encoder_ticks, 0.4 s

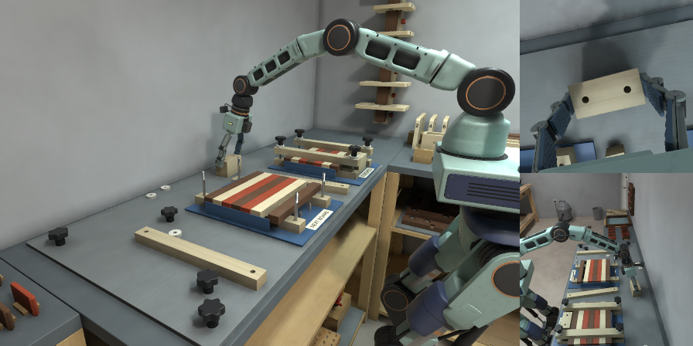R joints 6 64 -3 54 6 46 -7, 766 -88 61, 28 -1 -96, -5 -100 0, 99. Torso joints 365. Base. Camera 182 914 401, 39 -86 -32, -91 -41 0
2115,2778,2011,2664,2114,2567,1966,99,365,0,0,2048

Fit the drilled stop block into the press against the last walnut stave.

2095,2657,2007,2797,2110,2554,1980,90,365,0,0,2048
